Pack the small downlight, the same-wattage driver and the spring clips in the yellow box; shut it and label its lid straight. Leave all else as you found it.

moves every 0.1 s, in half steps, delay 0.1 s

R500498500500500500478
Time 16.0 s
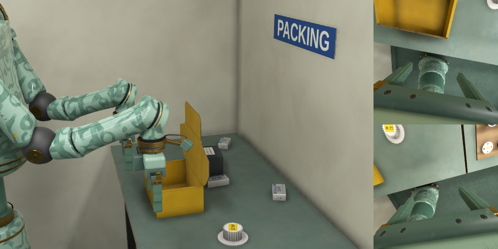C519 R478639521500600500520500402110e408605529 L452646598500600500521500402110e384607622

R513488497493492496500 L499492506
R532472492484482489500 L499480516500498500500
R560448488471466482500 L499472522500496500500
R583424484456452475500 L498468528500494500500
R572432488462460478500 L499474522e504498511
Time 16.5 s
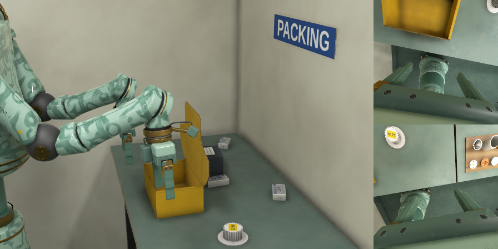C519 R489629519514597482541478411088e414601528 L452641602501600499523499403110e384607620

R536466495480480488500 L500486510e515496548
Le523490576
R500500500 Le529480586
Le533470588
Le536462585
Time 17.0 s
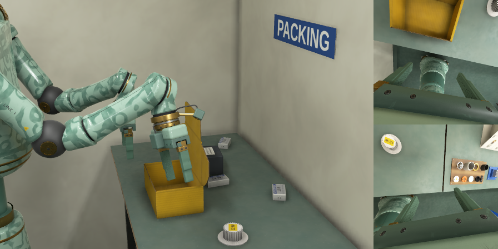C519 R494625518521594475547468418088e415600528 L452639604501600500523500403110e388605633

Le537454577
Le538448571
Le538442563
Le540438555
Le539434547
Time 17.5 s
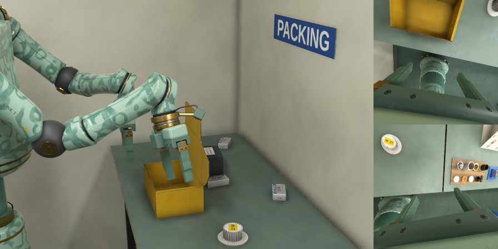C519 R494625519521594475547468418088e415600528 L452639604501600500523500403110e397593652

Le539432539
L500498500498500500464e538430532
R529464498482484490500 L500488510498498500500e527440530
R577412495453458478500 L499470524498496502500e510456531
R606370501431440469500 L499458535500494502500
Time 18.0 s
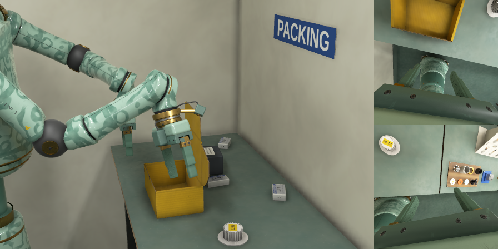C519 R501617518532588465554453430088e418598527 L452637606501600500525499403074e407574664

R610352512421436467500e542468482 L498454538500494500500
R601346525417440469500e540470482 L498452540500494500500
R591344535414444470500e537470481 L499448543500492500500
R579346551412446472500e532472482 L499446545500492500500
R568348567410450471500e531472480 L499444547500492500500
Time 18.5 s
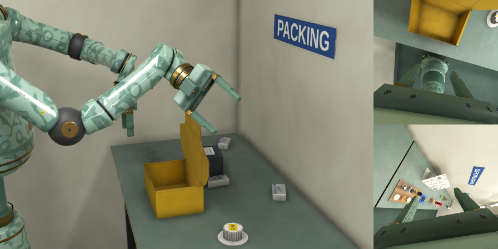C519 R526578525574537444552416514088e429590524 L451624617501600499531499405074e404566673

R555358581408454473500 L499444547500492502500
R544370593405456474500 L498444549502492502500
R534386603403460476500 L498442549502492500500
R523402609401464476500 L498442549500492500500
R513422615400466478500e524470470 L498440549500492500500
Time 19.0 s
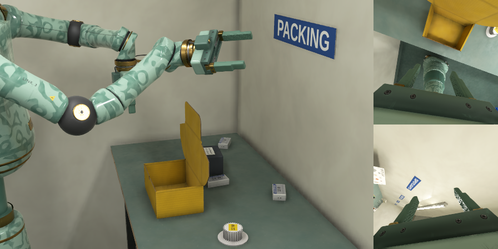C519 R537546549593479470518455588088e436582520 L451609630501600500538499407074e400556683

R508442620399468477500e525466468 L498440551500492502500
R503468617399472477500e523466470 L498442549500492502500
R499490614399474477500 L500444549502492500500
R496514609396474479500 L499444547502492500500
R494536601396476479500 L499444547500492500500
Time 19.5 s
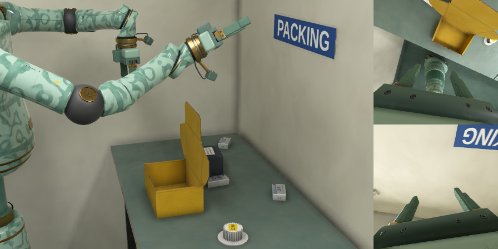C519 R538539577588457519496533594088e440575514 L451595641501600500544500410074e396548688

R492558588398476479500 L499444547500492500500
R493574574398478481500 L499446545500492502500
R495592556396478481500e519452475 L497448542500494502500
R494606540395476483500 L498450540500494500500
R495616515397474485500 L498454538502494500500
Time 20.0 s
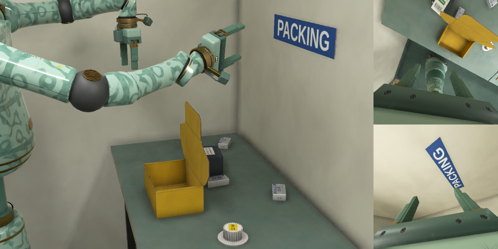C519 R537557596574483565496596529088e445566509 L451581653500600499549499413074e391539693

R493622496399472485500 L499456536502494500500
R491626476398470487500 L499460535500494500500
R488626459398468491500 L499462533500494500500
R484618440399464496500 L498466528500496500500
R476612426400460498500 L497468524500496500500
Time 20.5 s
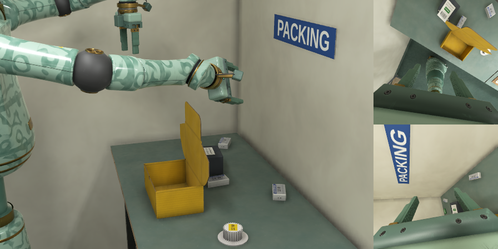C519 R535589592556542571513581442088e448555507 L451571662500600500554500416074e387533695

R467598414403454503500 L498478518
R458588406406452509500
R454568407414452513500
R452548417425452517500
R456528436441460517500
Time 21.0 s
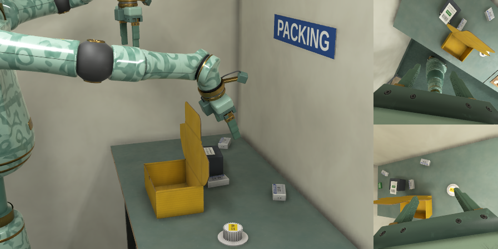C519 R525613567527592529547513413088e449550513 L451567665500600500555500417074e386531695

R464516456458470514500
R477508475475482511500 L498498500
R487502491
R494500499498498502500
hold
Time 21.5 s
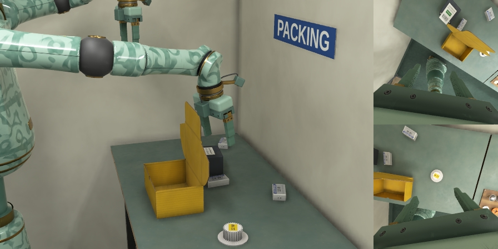C519 R520615560517598512559500420088e449549517 L451567665500600500555500416074e386530695

hold
hold
hold
B500501499
B503507494
B507517485
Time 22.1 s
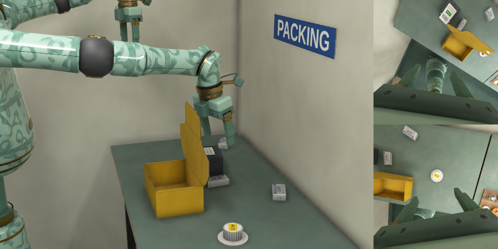C519 R520615560517598512559500420088e449549517 L451567665500600500555500416074e386530695

B512529475
B516539466
B520548458
B523555452
B525560448
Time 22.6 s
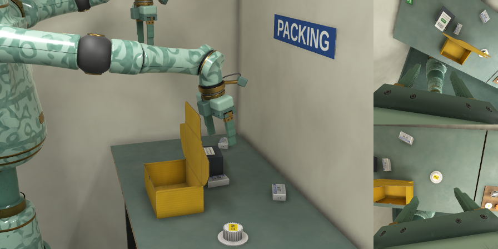C519 R522615561518598510548500412088e447549528 L468567675500600500543500410074e409530713

B526562446
B527561446
B526559448
B523554453
B520548458
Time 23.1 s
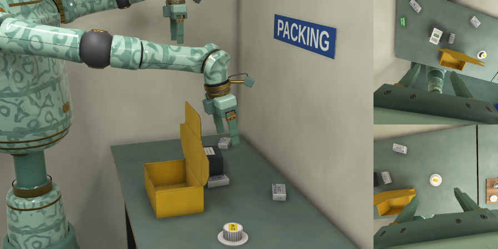C519 R527615562520598506531500405088e446549544 L495567684500600500526500403074e443530732

B516539466
B511528476
B506516486
hold
hold
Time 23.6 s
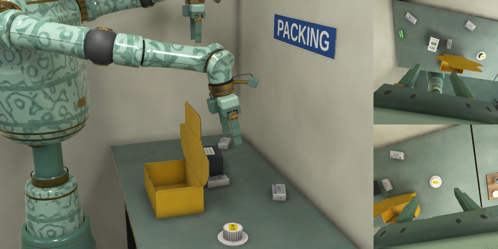C519 R529615563520598505523500403088e447549550 L507567687500600499518500402074e458530738

hold
hold
hold
hold
hold
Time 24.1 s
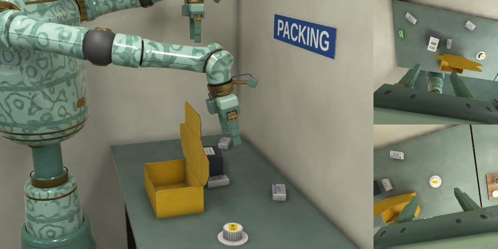C519 R529615562520598505523500403088e446549550 L506567686500600500518500402074e459530738

hold
R498500500 L498500500
R500506502e500512500 L500506500e500500502
R500516500e498528498 L500516500e498504502
R498526500e499540496 L500524500e498514502
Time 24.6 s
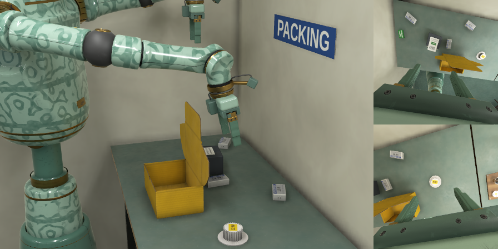C519 R529616562520598505524500403088e446550550 L506568686500600500518500402074e458530738

R498534498e499546496 L498534500e500522502
R500542500e500550498 L498542500e499528504
R500548500e500554498 L500548500e499534504
R500544502e501550494 L500542500e502534502
R500538500e502548492 L500536500e502534502
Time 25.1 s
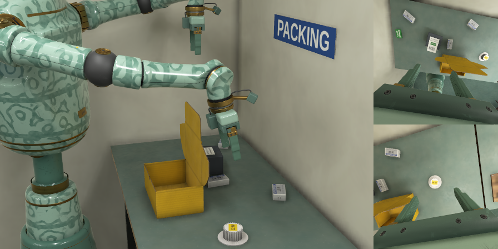C519 R529627562520598505524500403088e446562549 L506579686500600500518500402074e458537739

R498538500e502548492 L498538500e502534502
R498536500e502544492 L498538500e502534502
R500536500e502542492 L498536500e502532502
R500536500e502544492 L500534500e502534500
R498536500e502546492 L500536500e502534500
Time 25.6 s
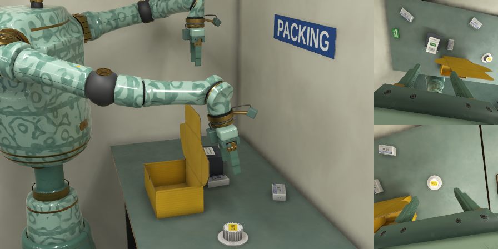C519 R529637562520598505523500403088e446574547 L506589686500600500518500402074e459546740

R498534500e502542492 L498534500e502532502
R498532500e502538490 L498532502e502530502
R500534500e504540493 L498532500e504532501
R500532500e504542493 L500532500e504532501
R500532500e504542491 L500532500e504532501
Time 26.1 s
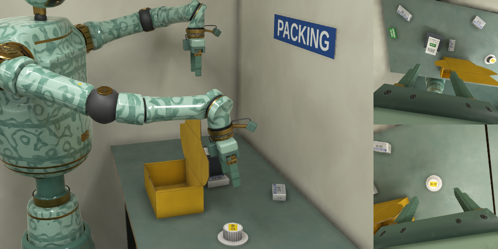C519 R529646562520598505523500403088e447585545 L506598686500600500518500402074e459554740

R498536500e504544491 L500538500e504536503
R498536500e504544491 L498538500e504534503
R498534500e504542491 L498532500e504532501
R500534500e504542491 L498532500500500502500e504532503
R500536500e504544491 L500536500e504536503
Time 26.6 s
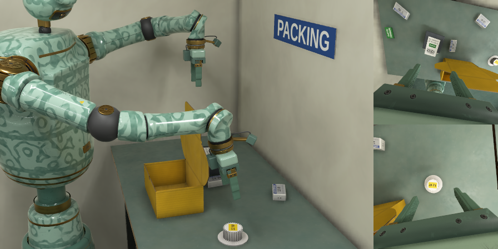C519 R529656562520598505523500403088e447598542 L506608686500600500518500402074e460565741

R500536500e504546491 L500538500e504536503
R498536500e504546489 L498536500e504536503
R498538500e504546489 L498536500e503536505
R498538500e504548491 L498538500e503538505
R500536502e504546491 L500536500e504536503
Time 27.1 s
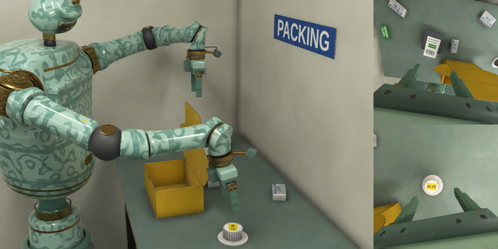C519 R529665562520598505524500403088e448608540 L506617686499600500518500402074e461572742

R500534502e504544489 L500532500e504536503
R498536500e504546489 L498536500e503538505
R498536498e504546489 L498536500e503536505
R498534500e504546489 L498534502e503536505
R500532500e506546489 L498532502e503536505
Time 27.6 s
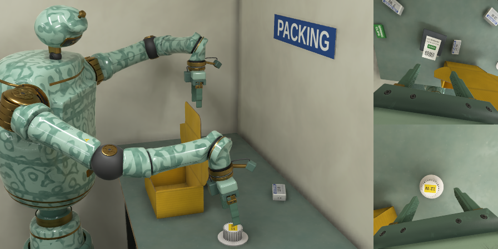C519 R529676562520598505523500403088e449622536 L506628686499600500518500402074e462584743

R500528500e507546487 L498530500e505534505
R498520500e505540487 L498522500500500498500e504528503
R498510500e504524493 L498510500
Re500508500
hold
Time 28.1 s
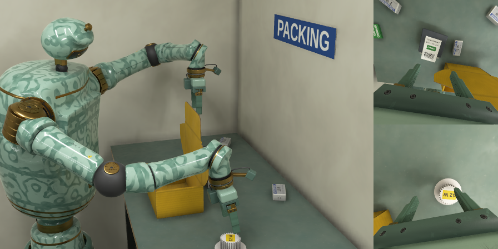C519 R529680562520598505523500403088e449630534 L506632686500600500518500402074e463589744

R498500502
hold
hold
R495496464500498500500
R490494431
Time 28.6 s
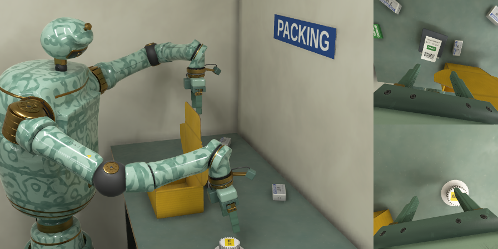C519 R528680562520598505524500403088e449630534 L506632686500600500518500402074e463589744

R489502422500498500500
R491512443
R494510470
R498504489 L498500502
hold
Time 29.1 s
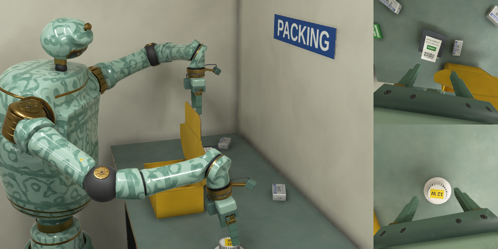C519 R527681548520598505525500403088e445630527 L506632686500600500518500402074e463589744

hold
R498516500
R498536500
R498548500
R500546500
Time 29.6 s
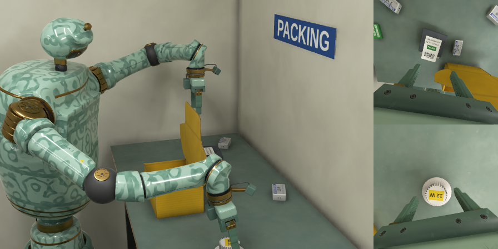C519 R527688547520598505525500403088e445633529 L506632686500600500518500402074e463589744

R500532500
R498518500
hold
hold
hold
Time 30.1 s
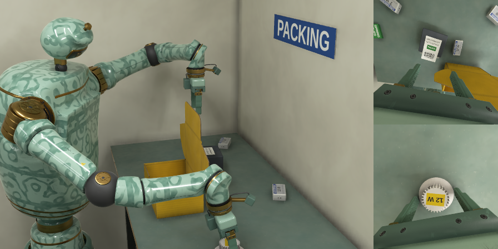C519 R527692547520598505525500403088e445635530 L506632686500600500518500402074e463589744

R500498500500500500465
hold
hold
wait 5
R498498502
hold
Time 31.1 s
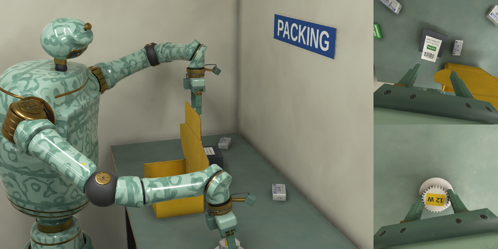C519 R527692547520598505525500403057e445635530 L506632686500600500518500402074e463589744

hold
hold
R498476502
R492454509
R470440528
R444440554
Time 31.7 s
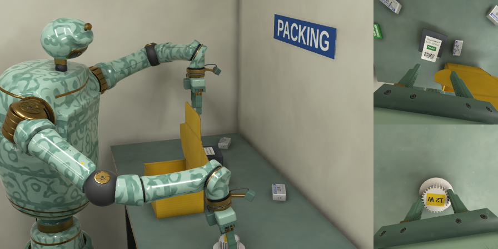C519 R526688548520598505525500403057e444634528 L506632686500600500518500402074e463589744

R427438575
R421438588
R421438596
R424440601
R431442606
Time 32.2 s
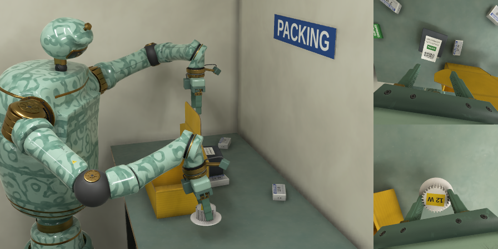C519 R509672567521598505525500403057e440630521 L506632686500600500518500402074e463589744

R436448611
R443456621
R450466626
R457480630
R462494625
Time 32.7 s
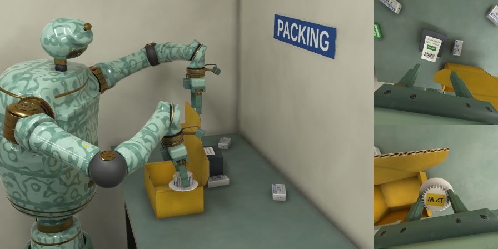C519 R493660596520598505525500403057e450620530 L506632686500600500518500402074e463589744

R472512598e532504572
R480522565
R490520531
R498506510
hold
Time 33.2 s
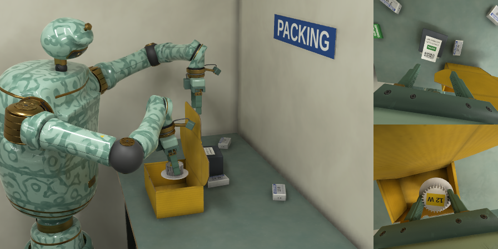C519 R487663618520598505525500403057e458620546 L506632686500600500518500402074e463589744

hold
R499526504
R499556506
R499576506
R498582502e480566506
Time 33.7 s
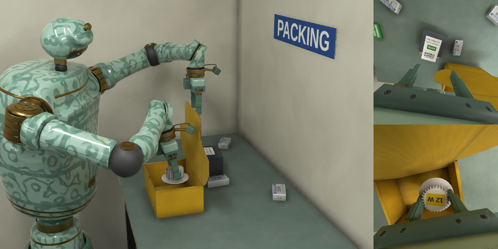C519 R487671619520598505525500403057e457627547 L506632686500600500518500402074e463589744

R498584500
R498578500
R500556500
R498532500
R498514500
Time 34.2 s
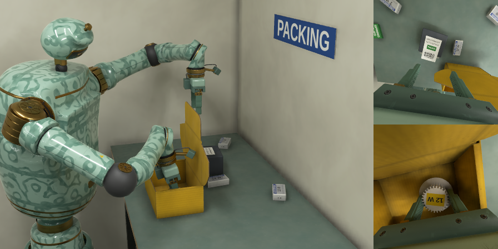C519 R487689619520598505525500403057e452638548 L506632686500600500518500402074e463589744

R498508500500500500516
R500504500
hold
hold
hold
